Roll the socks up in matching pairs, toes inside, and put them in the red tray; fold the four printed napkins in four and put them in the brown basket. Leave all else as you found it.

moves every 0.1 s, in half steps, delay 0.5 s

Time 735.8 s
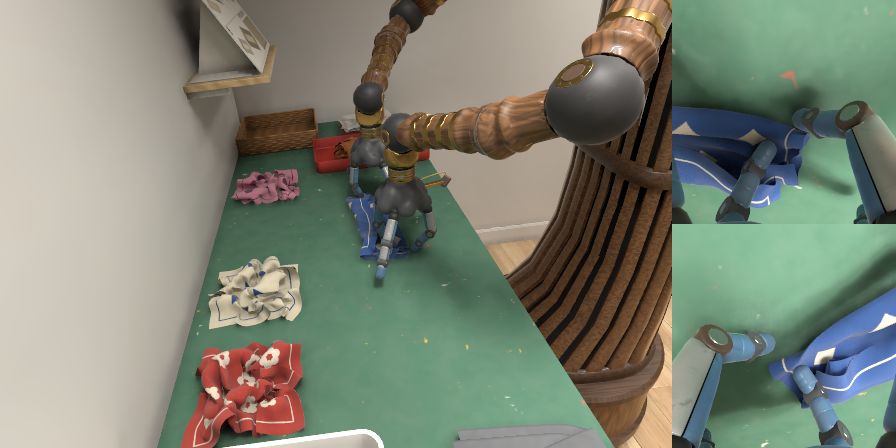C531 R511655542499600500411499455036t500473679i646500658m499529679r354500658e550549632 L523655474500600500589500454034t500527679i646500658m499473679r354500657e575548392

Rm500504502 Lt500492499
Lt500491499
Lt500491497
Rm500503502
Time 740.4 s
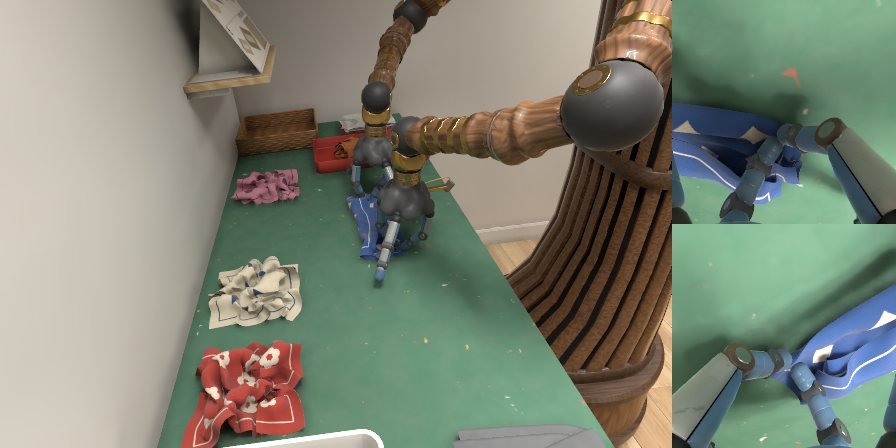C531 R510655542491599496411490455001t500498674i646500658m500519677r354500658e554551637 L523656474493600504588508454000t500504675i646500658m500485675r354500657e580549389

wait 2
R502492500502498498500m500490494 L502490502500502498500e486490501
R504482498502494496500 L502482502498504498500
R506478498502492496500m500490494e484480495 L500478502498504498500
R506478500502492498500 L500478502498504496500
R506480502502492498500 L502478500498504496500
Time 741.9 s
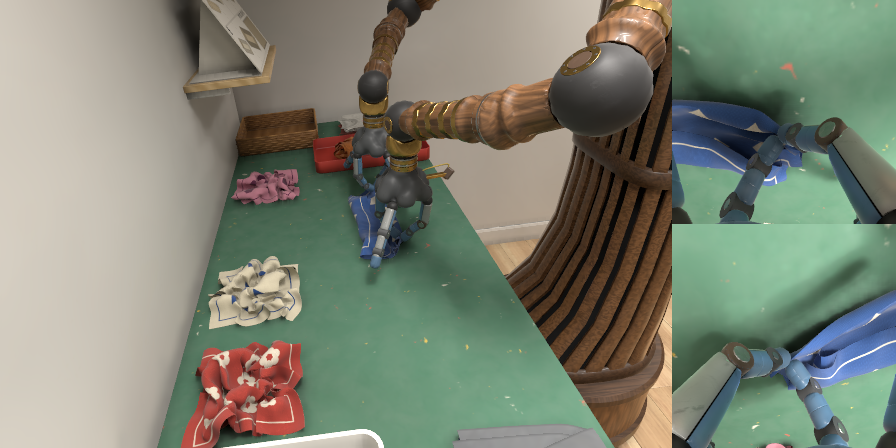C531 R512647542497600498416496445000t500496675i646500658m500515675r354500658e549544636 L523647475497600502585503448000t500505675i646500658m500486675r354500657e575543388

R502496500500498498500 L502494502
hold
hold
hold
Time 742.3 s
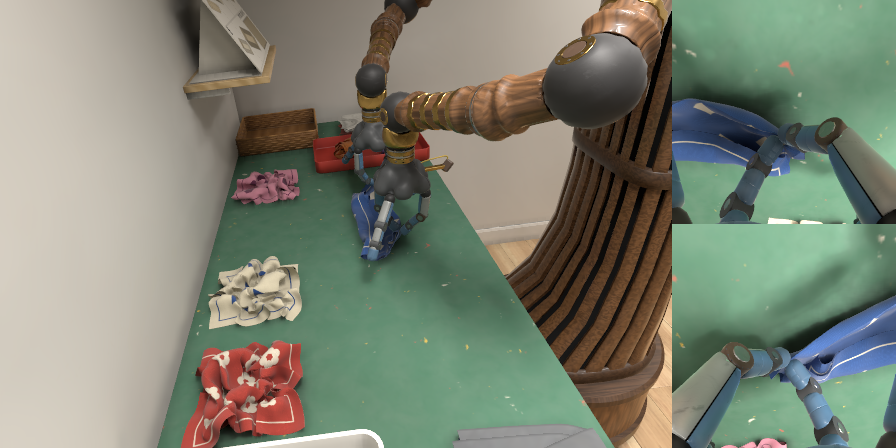C531 R513642541500600500419500441000t500496675i646500658m500514675r354500658e546541635 L523643475500600500584500445000t500505675i646500658m500486675r354500657e573540389

hold
hold
hold
L502498500
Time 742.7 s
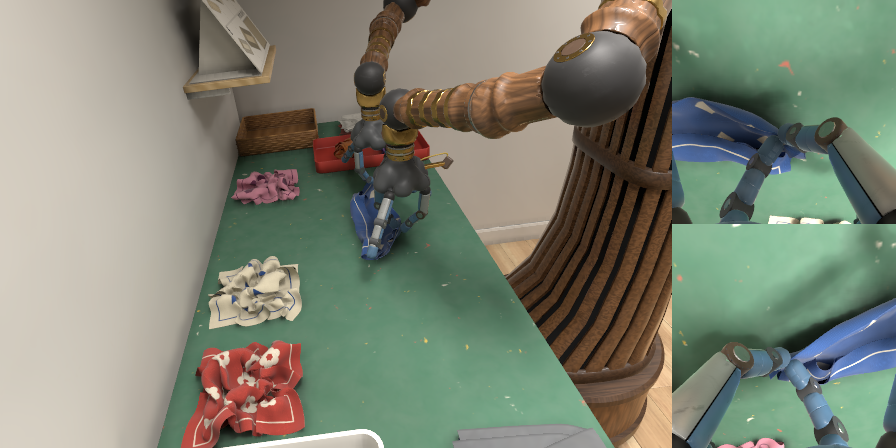C531 R513642541501600500420501440000t500495675i646500658m500514675r354500658e546541635 L523642475500600500584500445000t500505675i646500658m500486675r354500657e573540389

R506490502500498502500 L504490500500502500500
R516474503498494502500e497484512 L510476501500502502500
R524462507498492502500e499478520 L514464503502502502500
R528460506498492502500e501480520 L518458503502502502500
R528460504498492502500e501480520 L518458503502502502500
R526460506498490502500 L516460503502502504500
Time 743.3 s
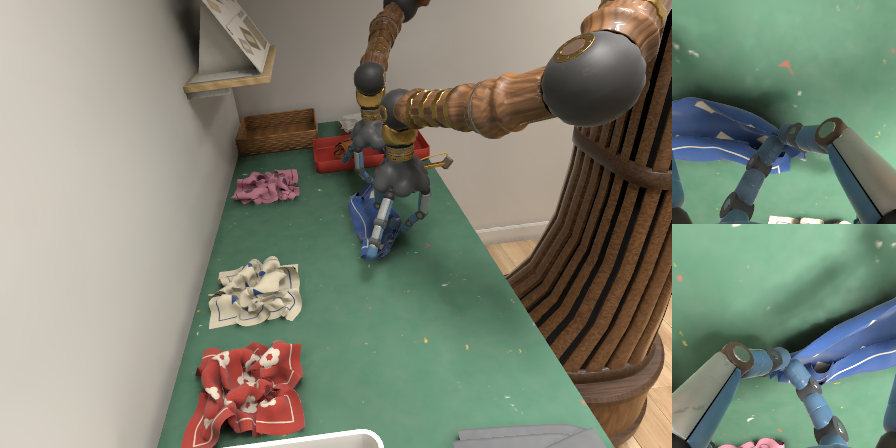C531 R513642541501600500420501440000t500495675i646500658m500514675r354500658e546541636 L523642475500600500583500445000t500505675i646500658m500486675r354500657e573540388

R526460506498490502500 L514460503e499478488
R528460504498492502500 L516460503502502502500
R526462504498492502500 L518462503502504502500
R524464505 L520464503
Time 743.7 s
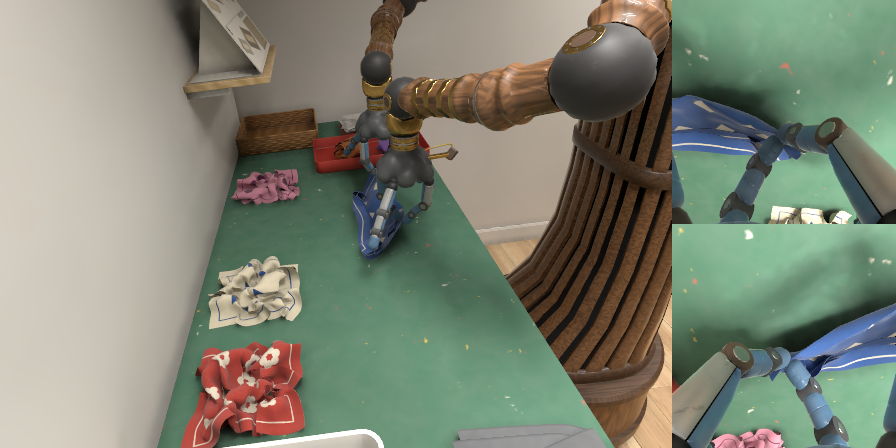C531 R518634542498600499424498436000t500495675i646500658m500514675r354500658e547536641 L526634475498600501582502444000t500505675i646500658m500486675r354500657e574536385

R524464505498498500500m499490494 L522464505500502502500
R524466505498498500500 L524466505
R524466507 L524466505500502500500
R524466505500498500500e499480510 L524466505502502500500
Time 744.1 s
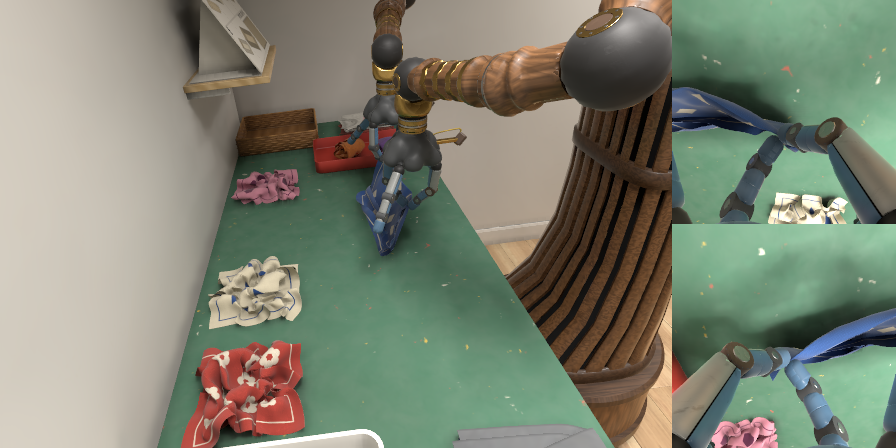C531 R524625543496600497428495431000t500495675i646500658m501514675r354500658e548532645 L529626476496600503581505442000t500505675i646500658m500486675r354500657e576532381

R524466505e499482510 L524466505
R524466505500498502500e501486510 L524466505500502502500
R522466505498498502500e503484512 L524466505
R522464505 L524464505500502500500
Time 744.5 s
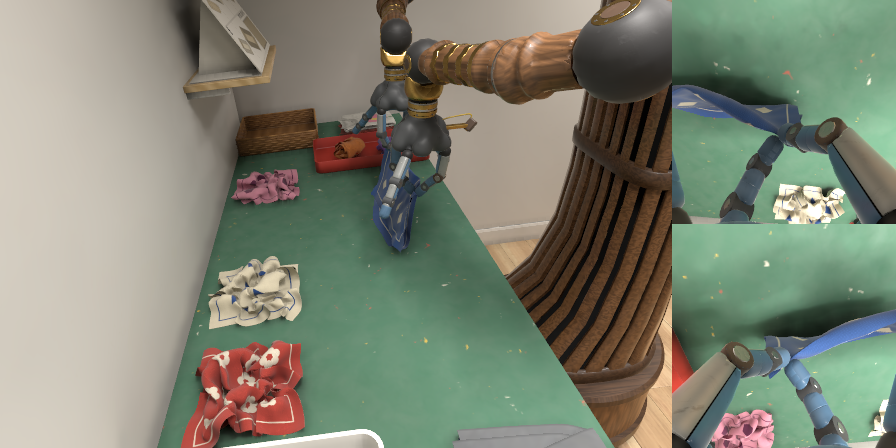C531 R529618544495600495430493429000t500495676i646500658m501514674r354500658e549529649 L533618477494600504580507441000t500505675i646500658m500486675r354500657e577530379

R520472505 L520472503502502500500
R512486503m499491495
L504496502
hold
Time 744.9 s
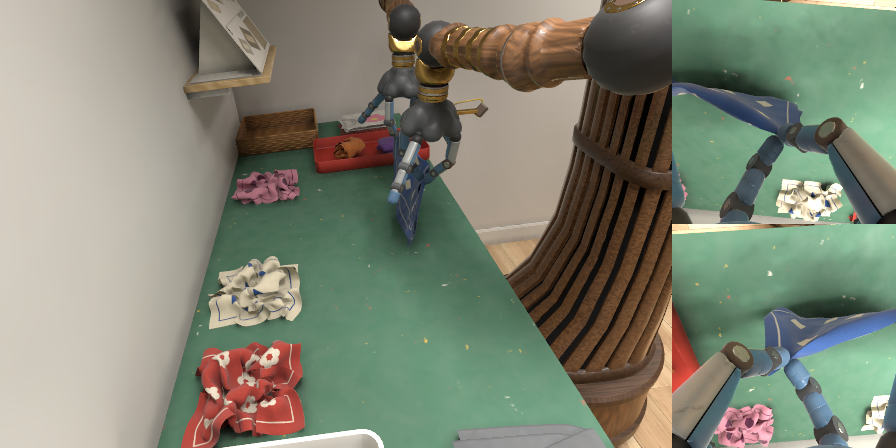C531 R534610545494600495431492428000t500495676i646500658m501513674r354500658e550525652 L538611478493600505579508440000t500505675i646500658m500486675r354500657e578527377

Rm499490494
Lm500510494
hold
hold
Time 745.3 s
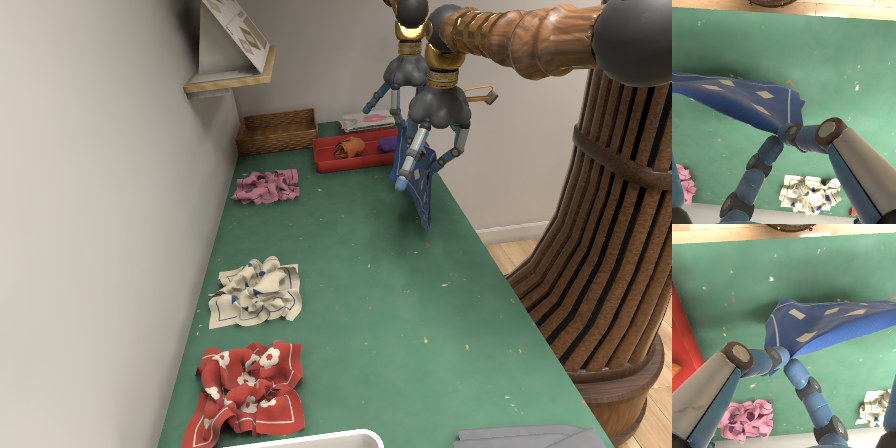C531 R537606546494600494431492428000t500494676i646500658m501512674r354500658e550524653 L541606478493600505579509439000t500505675i646500658m500486675r354500657e579525376

hold
hold
hold
Rm499491495
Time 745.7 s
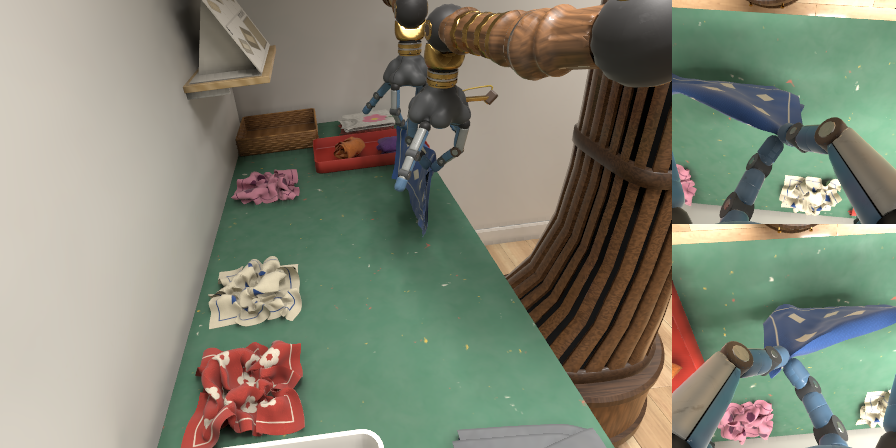C531 R536606546494600494431492428000t500494676i646500658m501511673r354500658e550524653 L541606478493600505579509439000t500505675i646500658m500486675r354500657e579525376

hold
hold
Rm499490494
hold
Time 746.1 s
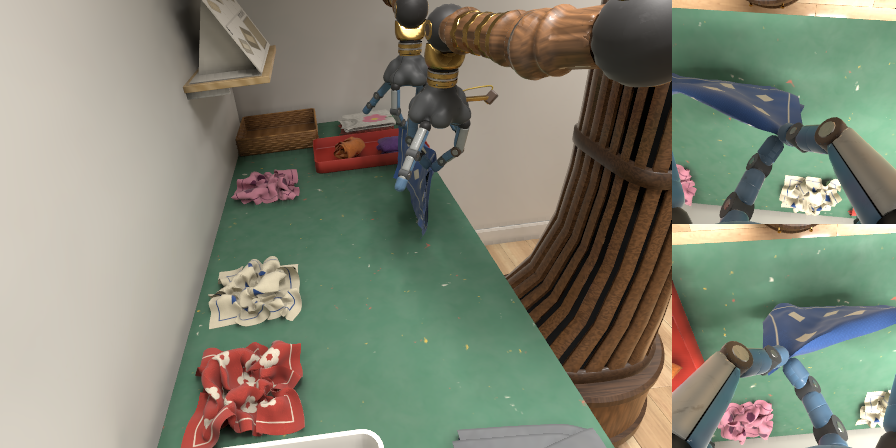C531 R537606546494600494431492428000t500493677i646500658m501511673r354500658e550524653 L541606478493600505579509439000t500505675i646500658m500486675r354500657e579525376

hold
hold
hold
hold
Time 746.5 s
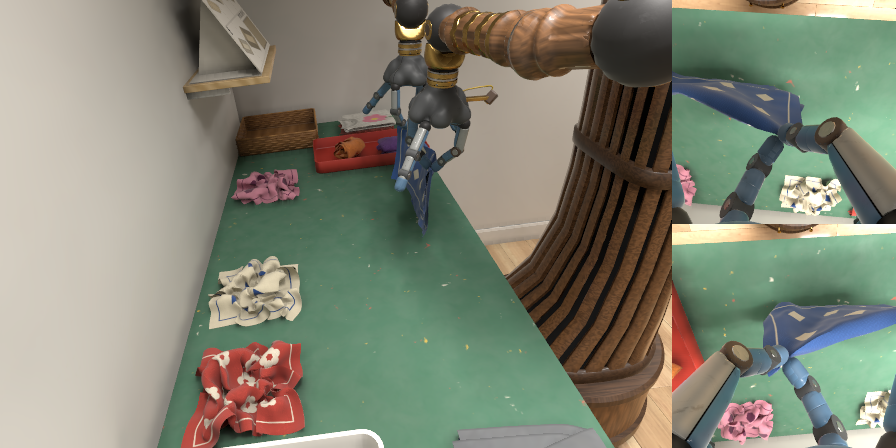C531 R537606546494600494431492428000t500493677i646500658m502510673r354500658e550524653 L541606478493600505579509439000t500505675i646500658m500486675r354500657e579525376

Rm498491494
hold
hold
hold
